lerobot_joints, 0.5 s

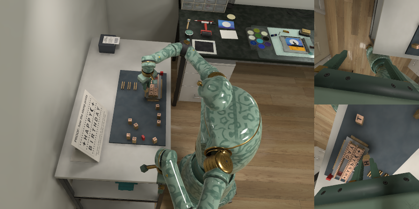R joints 104 59 -80 111 -129 122 53, 494 -283 927, 2 1 -100, 67 74 2, 19. L joints 132 77 -88 136 164 -133 111, 348 307 1011, 0 -1 -100, 0 -100 1, 110. Torso joints 207. Base. Camera 397 752 2165, 1 -59 -80, -99 -11 7
{"right_j1.pos": 103.8, "right_j2.pos": 58.7, "right_j3.pos": -79.8, "right_j4.pos": 111.3, "right_j5.pos": -129.0, "right_j6.pos": 121.6, "right_j7.pos": 52.9, "right_grip.pos": 17, "left_j1.pos": 131.7, "left_j2.pos": 76.9, "left_j3.pos": -87.5, "left_j4.pos": 135.5, "left_j5.pos": 164.4, "left_j6.pos": -132.6, "left_j7.pos": 111.2, "left_grip.pos": 100, "t1.pos": 207.4, "forward.pos": 0.0, "left.pos": 0.0, "turn_left.pos": 0.0}

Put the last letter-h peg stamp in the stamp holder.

{"right_j1.pos": 96.4, "right_j2.pos": 74.0, "right_j3.pos": -72.5, "right_j4.pos": 120.7, "right_j5.pos": -129.4, "right_j6.pos": 122.9, "right_j7.pos": 88.9, "right_grip.pos": 0, "left_j1.pos": 131.6, "left_j2.pos": 76.8, "left_j3.pos": -87.5, "left_j4.pos": 135.5, "left_j5.pos": 164.4, "left_j6.pos": -132.6, "left_j7.pos": 111.2, "left_grip.pos": 100, "t1.pos": 207.3, "forward.pos": 0.0, "left.pos": 0.2, "turn_left.pos": 0.0}
